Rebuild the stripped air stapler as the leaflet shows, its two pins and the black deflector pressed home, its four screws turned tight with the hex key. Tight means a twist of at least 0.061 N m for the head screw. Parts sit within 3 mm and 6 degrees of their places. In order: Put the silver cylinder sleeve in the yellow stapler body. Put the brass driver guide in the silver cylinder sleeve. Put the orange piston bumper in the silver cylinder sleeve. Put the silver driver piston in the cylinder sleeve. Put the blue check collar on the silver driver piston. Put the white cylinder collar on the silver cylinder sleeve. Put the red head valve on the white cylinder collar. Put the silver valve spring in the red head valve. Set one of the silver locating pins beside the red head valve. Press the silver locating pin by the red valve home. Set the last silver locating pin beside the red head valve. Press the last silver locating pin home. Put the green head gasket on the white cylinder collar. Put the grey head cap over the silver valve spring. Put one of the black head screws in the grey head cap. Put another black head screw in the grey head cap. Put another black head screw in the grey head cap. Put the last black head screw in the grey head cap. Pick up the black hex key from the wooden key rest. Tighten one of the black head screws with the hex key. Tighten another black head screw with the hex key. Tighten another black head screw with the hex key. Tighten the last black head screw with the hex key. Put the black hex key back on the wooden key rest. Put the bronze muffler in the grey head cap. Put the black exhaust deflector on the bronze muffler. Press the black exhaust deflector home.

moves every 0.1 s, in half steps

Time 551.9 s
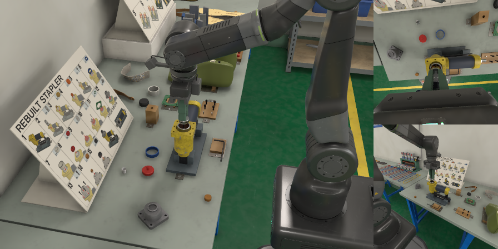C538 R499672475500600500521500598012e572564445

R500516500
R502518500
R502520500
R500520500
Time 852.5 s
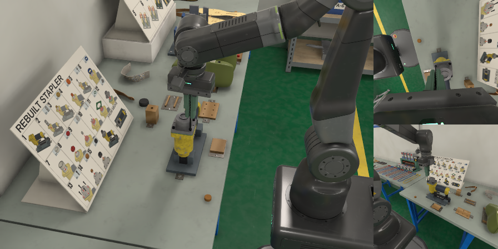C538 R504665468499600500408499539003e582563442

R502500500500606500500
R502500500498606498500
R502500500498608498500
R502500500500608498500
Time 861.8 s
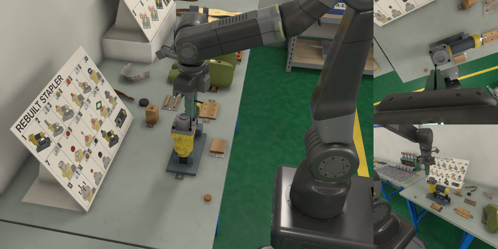C538 R504663468500600500537500593003e582563442

R502500500500394500500
R500500500500394500500
R500500500502394500500
R500500500502394500500
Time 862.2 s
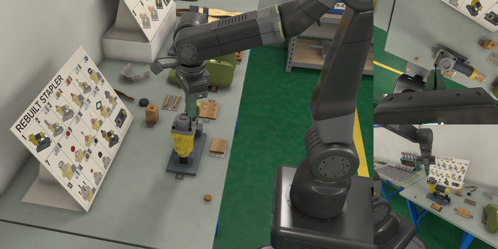C538 R504663468500600500458500591003e582563442

R502500500500394500500
R502500500500394500500
R500498500500394500500
R500498500500394500500
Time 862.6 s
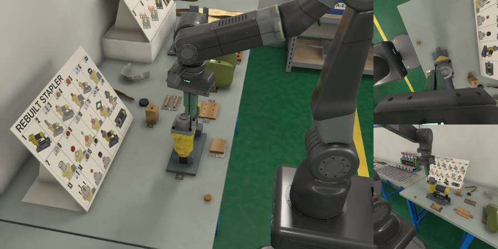C538 R504663468500600500405500531003e582563442

R500500500500394500500
R502500500500394500500
R502500500500394500500
R502500500500394500500
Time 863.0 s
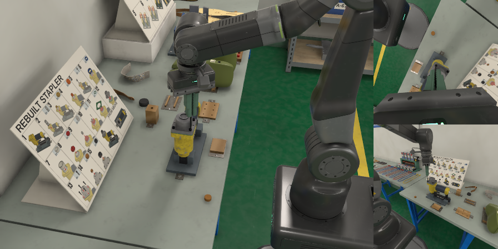C538 R504663468500600500412500453003e582563442

R500500500500394500500
R500500500500394500500
R500500500498400500500
R502502500498438500500
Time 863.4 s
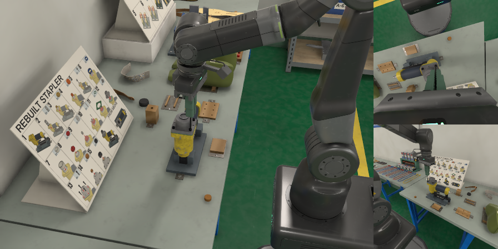C538 R504663468500600500462500407003e582563442

R500504500
R500506500500496500500
R502506500
R502504500
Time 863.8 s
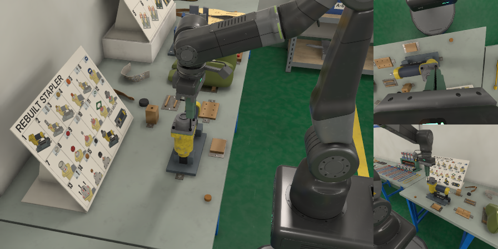C538 R504665468500600500472500404003e581563442

hold
hold
R502500500500546500500
R502500500500592500500
R502500500500606500500
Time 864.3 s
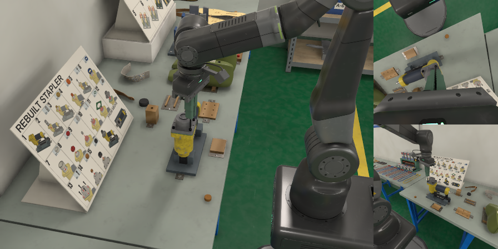C538 R504665468500600500441500419003e582563442

R502500500500608498500
R502500500500608498500
R502500500500608498500
R502500500500608500500
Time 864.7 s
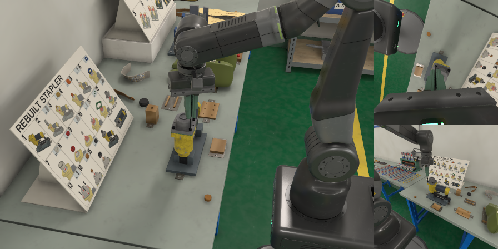C538 R504665468500600500402500479003e582563442

R502500500500608500500
R502500500500606498500
R502500500500606498500
R502500500500608498500
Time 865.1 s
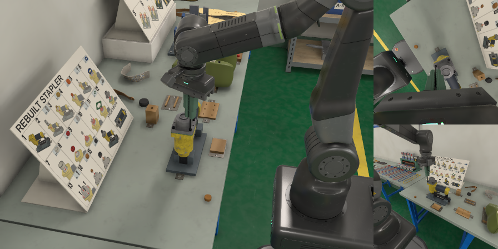C538 R504665468500600500424500565003e582563442

R502500500500608500500
R502500500500608500500
R502500500500608500500
R502500500498608498500
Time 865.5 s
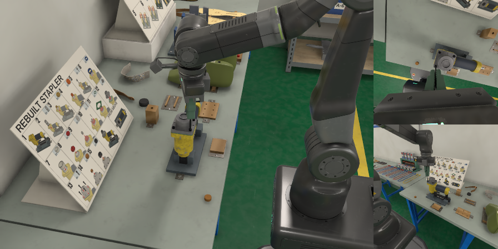C538 R504665468499600501497499600003e582563442

R502500500498608498500
R502500500500606498500
R502500500500606500500
R502500500500608500500
